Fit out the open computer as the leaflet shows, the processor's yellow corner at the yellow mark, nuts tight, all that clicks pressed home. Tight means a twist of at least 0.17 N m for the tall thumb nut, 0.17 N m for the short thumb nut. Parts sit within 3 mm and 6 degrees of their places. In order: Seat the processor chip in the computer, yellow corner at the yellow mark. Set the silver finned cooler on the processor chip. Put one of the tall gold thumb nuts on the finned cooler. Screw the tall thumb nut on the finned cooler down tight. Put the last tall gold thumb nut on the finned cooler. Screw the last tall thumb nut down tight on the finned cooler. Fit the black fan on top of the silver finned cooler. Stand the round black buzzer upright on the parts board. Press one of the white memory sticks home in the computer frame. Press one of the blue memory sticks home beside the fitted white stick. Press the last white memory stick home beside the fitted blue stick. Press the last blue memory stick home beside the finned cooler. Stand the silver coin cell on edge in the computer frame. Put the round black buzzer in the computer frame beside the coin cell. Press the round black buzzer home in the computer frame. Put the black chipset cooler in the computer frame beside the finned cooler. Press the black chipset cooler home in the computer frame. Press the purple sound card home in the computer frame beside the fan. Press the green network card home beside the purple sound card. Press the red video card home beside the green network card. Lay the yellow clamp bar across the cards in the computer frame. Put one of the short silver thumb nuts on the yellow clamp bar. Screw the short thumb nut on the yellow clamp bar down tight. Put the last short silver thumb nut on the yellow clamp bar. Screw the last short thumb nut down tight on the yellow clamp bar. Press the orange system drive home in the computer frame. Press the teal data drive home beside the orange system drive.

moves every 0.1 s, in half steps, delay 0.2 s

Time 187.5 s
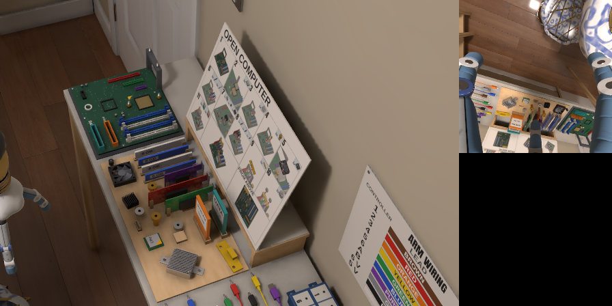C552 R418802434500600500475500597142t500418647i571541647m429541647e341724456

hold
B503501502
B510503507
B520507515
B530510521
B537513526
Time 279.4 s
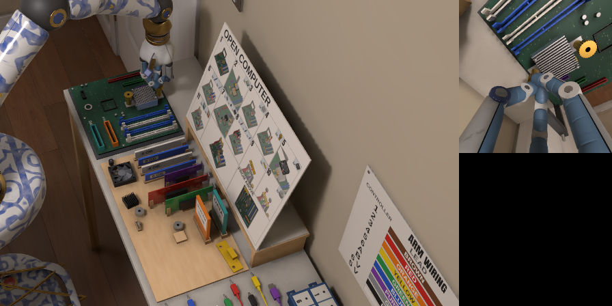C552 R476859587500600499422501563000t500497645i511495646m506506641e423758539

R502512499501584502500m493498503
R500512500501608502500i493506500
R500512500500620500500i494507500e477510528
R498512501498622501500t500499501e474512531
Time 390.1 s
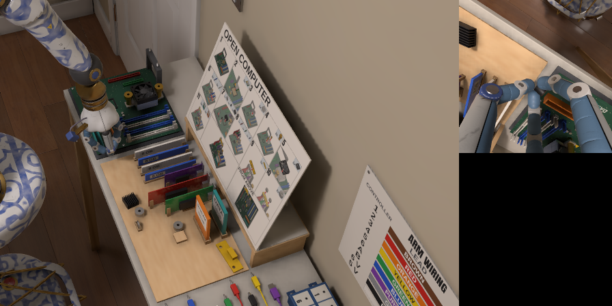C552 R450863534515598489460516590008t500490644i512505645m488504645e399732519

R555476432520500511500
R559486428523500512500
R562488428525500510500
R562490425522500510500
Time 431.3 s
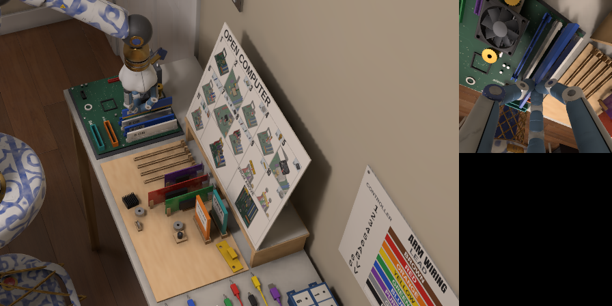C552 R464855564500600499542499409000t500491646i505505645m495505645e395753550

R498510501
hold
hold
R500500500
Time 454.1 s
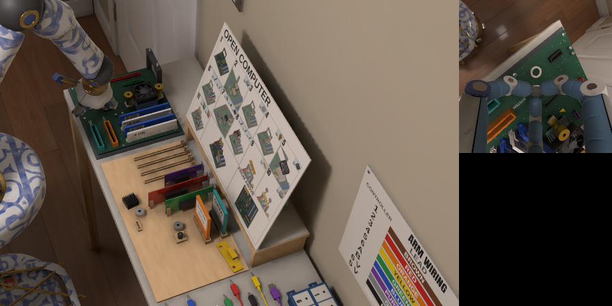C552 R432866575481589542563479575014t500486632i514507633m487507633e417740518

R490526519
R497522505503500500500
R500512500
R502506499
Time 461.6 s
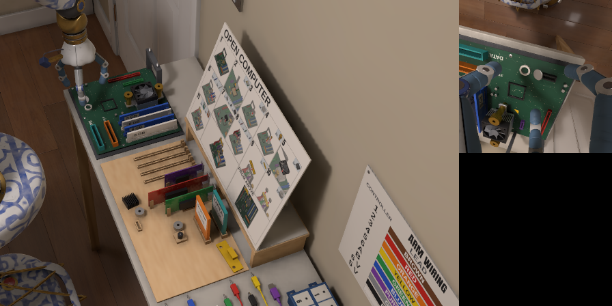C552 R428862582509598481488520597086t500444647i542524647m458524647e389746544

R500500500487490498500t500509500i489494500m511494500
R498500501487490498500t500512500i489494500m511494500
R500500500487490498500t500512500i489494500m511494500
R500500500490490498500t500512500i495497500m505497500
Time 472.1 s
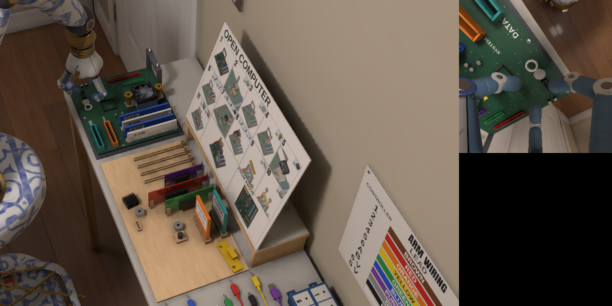C552 R431866582501600499427501568031t500473635i519511629m481510629e403743536

R499502498500496500500t500502497i504502501m496502501
R500502500500496500500i502501501m498501501
R500504500500496500500
R500504500500496500500
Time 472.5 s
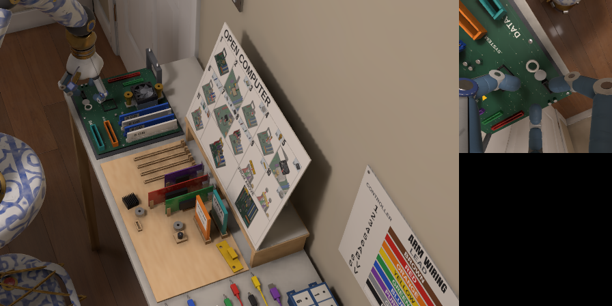C552 R431867581501600499425501566042t500471633i525514632m475514632e403743536

R500502500500496500500
R500502500500496500500
R502502499500496500500
R502502499
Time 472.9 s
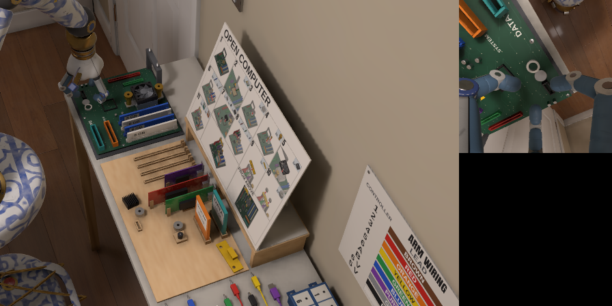C552 R431868582501600499423501563043t500471632i525515633m474515633e404743536

R500502500500496500500
R500504500
R500504500500496500500
R502502499500496500500
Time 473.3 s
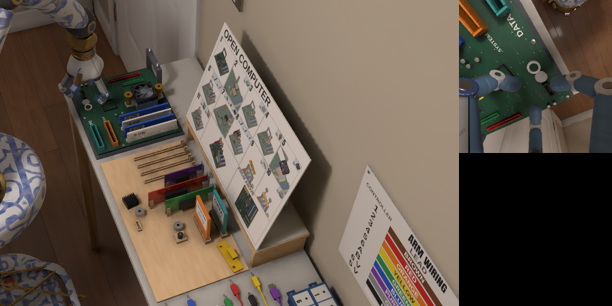C552 R431869581501600499421501561043t500471632i525515633m474515633e404744536

R502502499500496500500
R500502500500496500500
R501502502
R500502500500498500500
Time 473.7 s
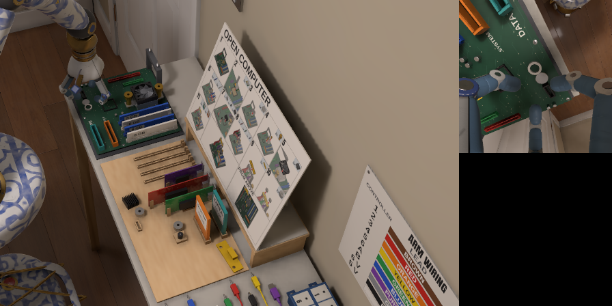C552 R431869581501600499419501559043t500471632i525515633m474515633e405744536

hold
R500500500500498500500
hold
hold
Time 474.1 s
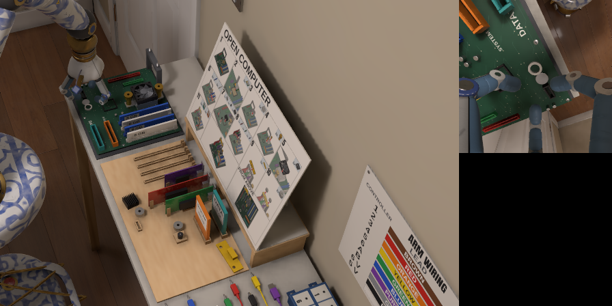C552 R431869581501600499418501558043t500471632i525515633m474515633e405744537

hold
R499510498
R499520498501500502500
R500524500
R500522500
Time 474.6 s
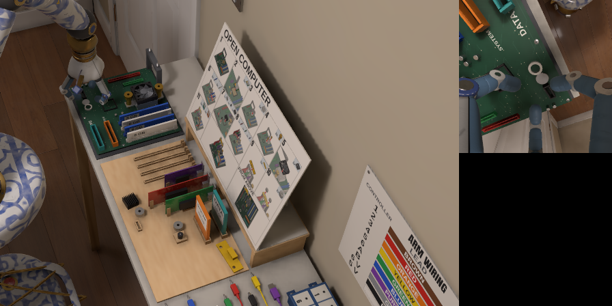C552 R431871581500600499418501558043t500471632i525515633m474515633e406745537

R500516500
R500510500
hold
hold
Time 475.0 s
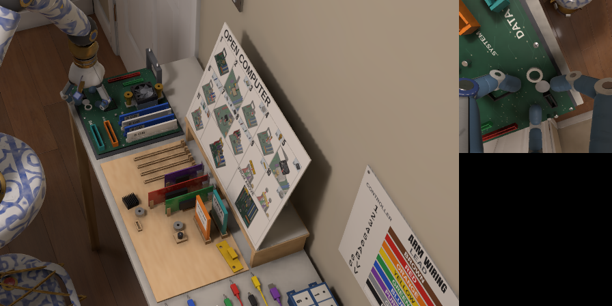C552 R431875581500600499418500558043t500471632i525515633m474515633e407747539

Rt500506500i495498500m504498500
hold
Ri496498500m504498500
Rt500503500i496497500m504497500
Rt500502500i496497500m504497500
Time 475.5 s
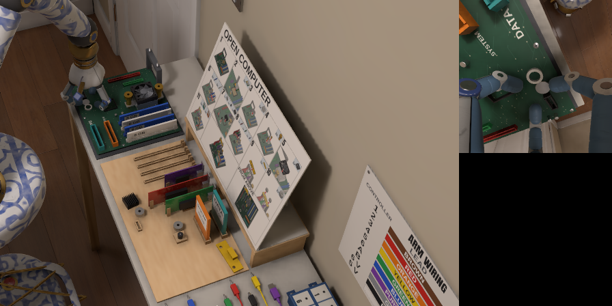C552 R431875581500600500418500558035t500476632i522513633m477513633e407747539

Rt500502500i496497500m504497500
Rt500503500i496498500m504498500
Rt500503500i496498500m504498500
Rt500503500i496498500m504498500
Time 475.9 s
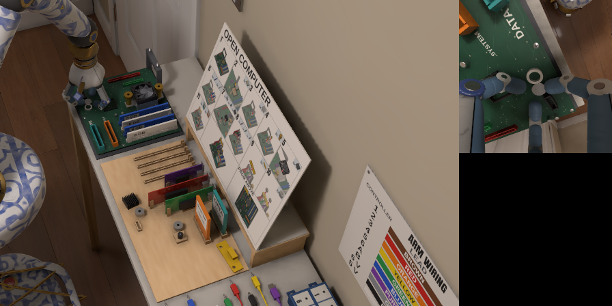C552 R431875581500600500418500558026t500478632i518510633m482510633e407747539

Rt500504500i496497500m504498500
Rt500504500i496497500m504498500
Rt500504500i496497500m504498500
Rt500504500i495498500m504498500
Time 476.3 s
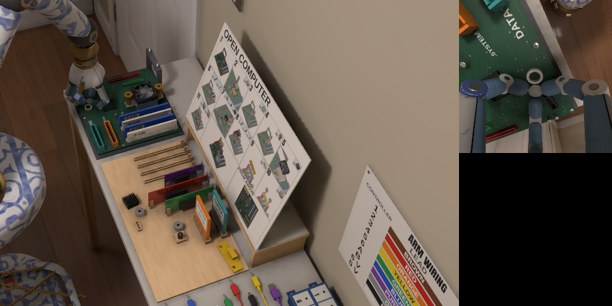C552 R431875581500600500418500558017t500482633i513508633m486508633e407747539

Rt500501499i497499498m502499498
Rt500502497i495498496m505497496
hold
hold
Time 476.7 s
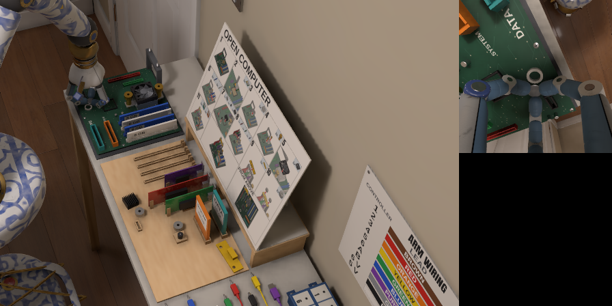C552 R431875581500600500418500558014t500484633i512507633m487507633e407747539

hold
R500494500i496498497
R500488500
R499480498
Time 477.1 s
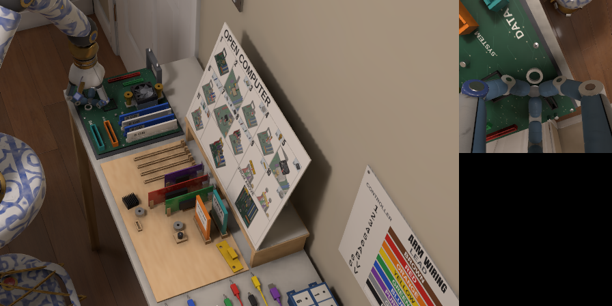C552 R431875581500600500418500558014t500483632i512506633m487507633e407747539

R500476497
R502472490
R506472479
R508482461
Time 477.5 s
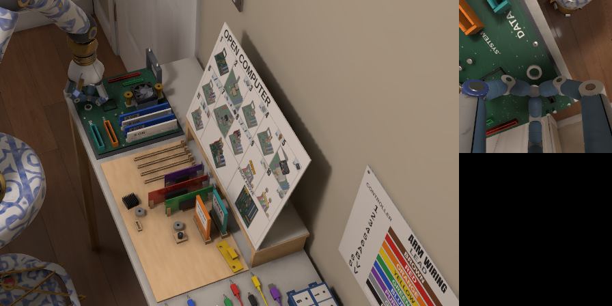C552 R431871581500600500418500558014t500483632i512506632m487507633e406744536

R511494448
R513498444
R511500443e502486475
R513500441e502486475
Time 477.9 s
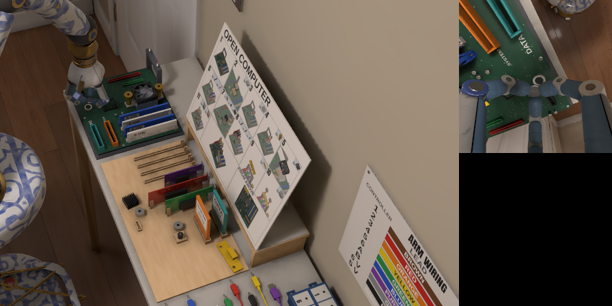C552 R433868572500600500418500558014t500483632i512506632m487507633e406740530

R513500444e505488475
R510502454e506490479
R507506465e505496488
R504506480e505500496
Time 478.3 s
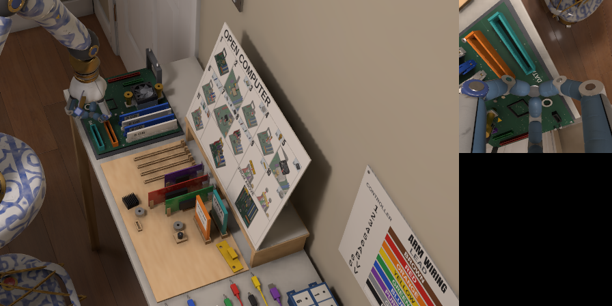C552 R436868560500600500418500558014t500483632i512506632m487507633e407737524

R501506492e504502502
Re503502503
R500502500
hold
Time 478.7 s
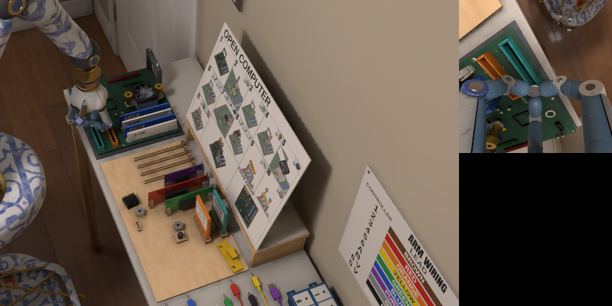C552 R436869557500600500418500558014t500483632i512506632m487507633e408738524

hold
R501504502
R503510500
R503510500
R500506500
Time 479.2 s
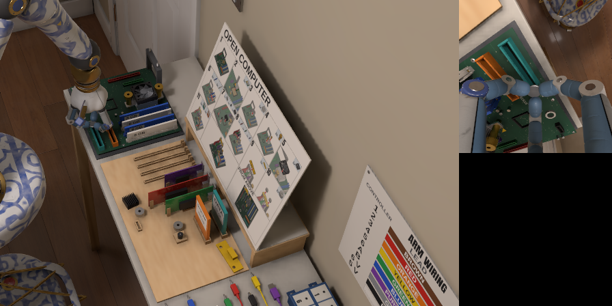C552 R436870557500600500418500558014t500483632i512506632m487507633e409738525

R500502500
Rt500502499i497498498m504498497
Rt500501500i499499499m501499499
Rt500499500i501500500m499500500
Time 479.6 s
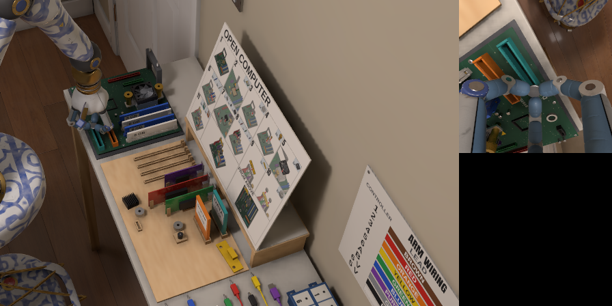C552 R437871557500600500418500558014t500483632i512506632m487507633e409739525

Ri501501500m499501500
Rt500498500i502501500m498501500
Rt500499500i503502500m498502500
Rt500499500i504503500m497502500
Rt500498500i504503500m497502500
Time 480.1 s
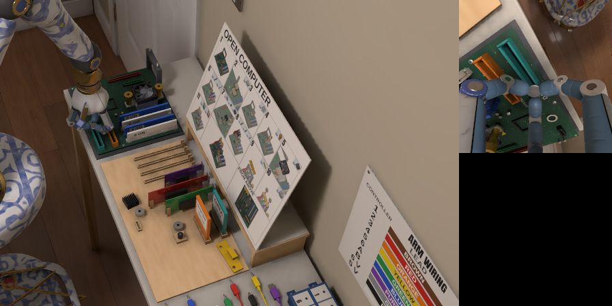C552 R437871557500600500418500558018t500482632i514507632m486508632e409739525

hold
hold
hold
hold
R500490500
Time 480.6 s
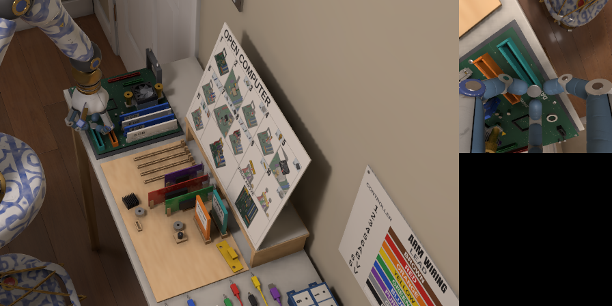C552 R437871557500600500418500558025t500480632i518510632m483510632e409739525

R500478500
R497468500500504500500
R494464502500510500500
R493462504500512500500
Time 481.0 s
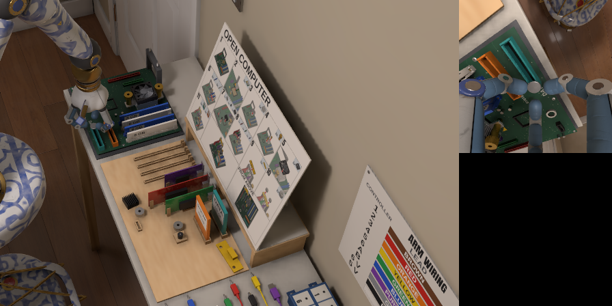C552 R437867557500600500419500559025t500480632i518510632m483510632e407737523

R493466504500512500500
R496476501500510500500
R498488501500506500500
R501494502
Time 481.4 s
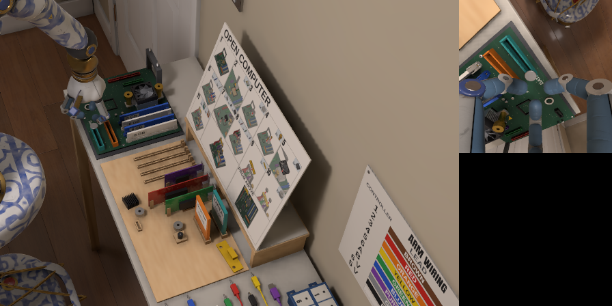C552 R435860557500600500424500565025t500480632i518510632m483510632e403733519

R500498500
hold
R500500500
Rt500499501i500500501
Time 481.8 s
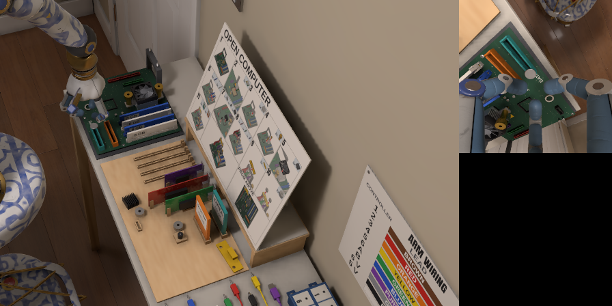C552 R435860558500600500425500566025t500480632i518510632m483510632e402733519

Rt500493506i506504506m493504506
Rt500478513i523513515m477513515
Rt500453515i538522515m461523516
Rt500451509i545526508m455526508
Rt500462502i531518501m469518501
Rt500480497i519511497m481511497
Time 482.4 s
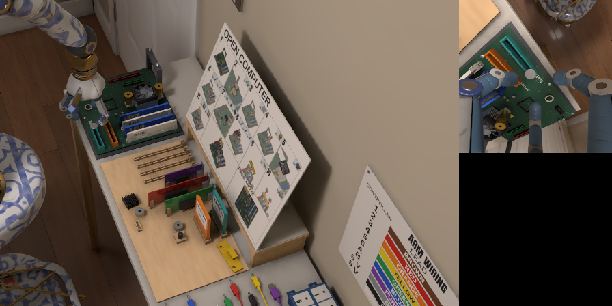C552 R435860558500600500425500566087t500448648i544525649m456525649e402733519

Ri508505498
hold
Rt500504500i498499500m502499500
R498500501495502497500t500511500i492495500m507496500
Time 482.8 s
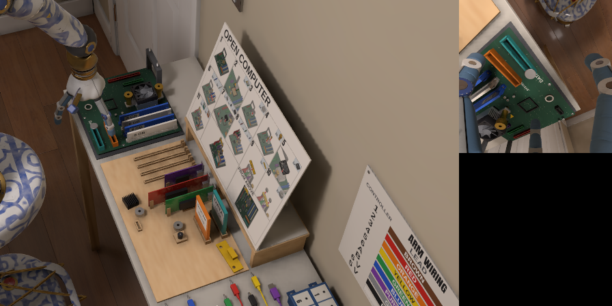C552 R435860558500600500425500566142t500419647i570540647m430540647e402733519

R498500501491502492500t500514500i490494500m510495500
R498498501488502489500i491495499m509495499
R498498501487502488500t500507500i491495499m509495499
R498500501487502488500t500504500i490495500m509495500
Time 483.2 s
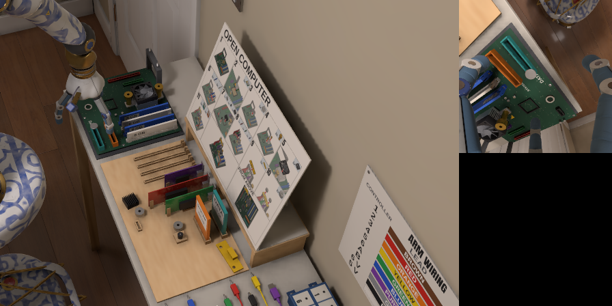C552 R435860558504600496426506567126t500431647i562536647m438536647e400733521

R498500501487502488500t500504500i490494500m510494500
R498500501487502488500t500505500i489494500m510494500
R500500503487500488500t500507500i490494500m510494500
R500500503488500489500t500508500i490494500m510494500
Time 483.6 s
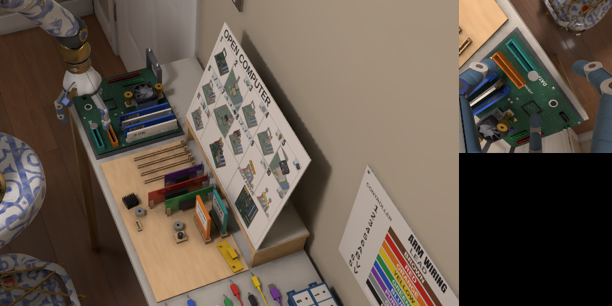C552 R435860558512598486428519567105t500437647i551529647m449530647e396735526

R498500501490502488500t500508500i490494500m510494500
R498498501488502486500t500508500i490494500m510494500
R498498501487502488500t500508500i490494500m510494500
R498500501487502488500t500508500i490494500m511494500e477514528
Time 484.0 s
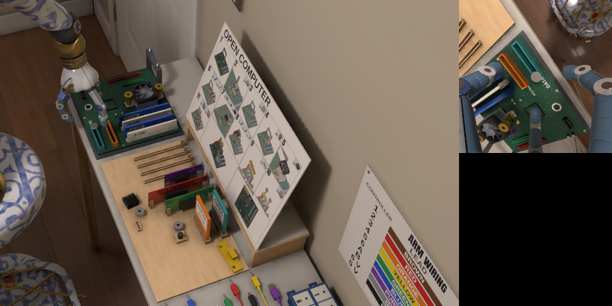C552 R435859558521595477430531565081t500446647i539523647m460523647e392736531

R500500503487502488500t500511500i490494500m511494500
R498500504488500486500t500512500i490494500m511494500
R498500501488500486500t500512500i491495500m509494500
R500500500487502488500t500512500i495497500m505497500
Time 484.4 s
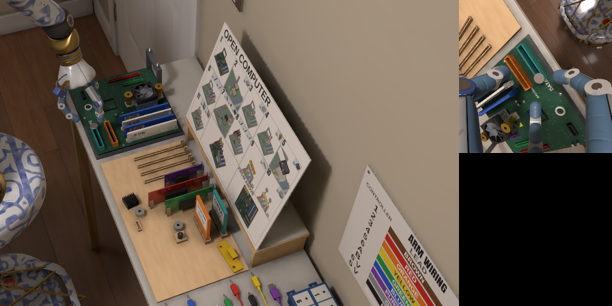C552 R435859558529590468435543562055t500457647i528516647m472516647e388739536

R498500501488502489500t500513500i496498500m504498500
R498500501490502488500t500503499i495497498m505497498
R498500501488502486500t500513495i481489491m519489491
R500500500487502488500t500504500i499500500m501500500
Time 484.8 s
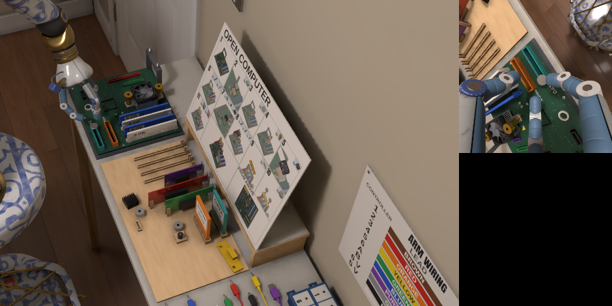C552 R435859558536584460440554559035t500472647i521512647m479512647e385742541

R500500500487500488500t500509497i492496496m508495496
R500500503488500486500t500516493i486492490m514492490
R500500503488502486500t500499502i507504503m493504503
R498502501488502486500t500494504
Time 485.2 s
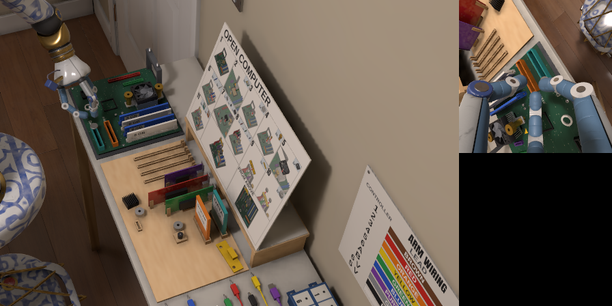C552 R436859558543577453446564554016t500480644i512507643m488507643e381747546

R500500500488500486500m487509507
R498500501490500488500
R500500503488502489500
R500502500487502488500
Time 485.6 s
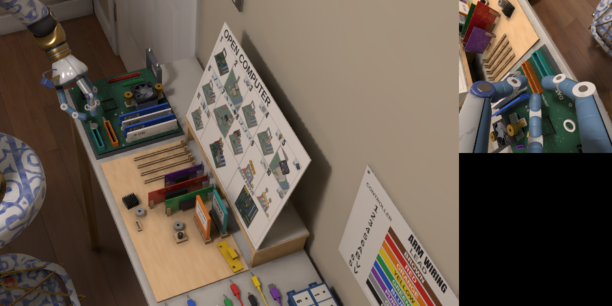C552 R436858559550568446453574549027t500478647i518511646m482511646e378751551

R500502500488500486500
R500504500488500486500
R500504500490500488500
R502504499489500491500
